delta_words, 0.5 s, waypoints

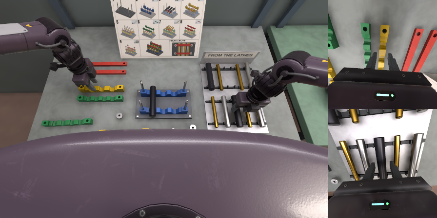R 332 621 249, 0 100 0, 100 0 1, 42. L -327 614 369, 0 100 0, -1 0 100, 32. Base. Head 0 68. Camera 663, 0 93 37, 100 0 0

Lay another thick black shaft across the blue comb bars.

R left 1 down 18 tipaway 0 L right 0 B500500500
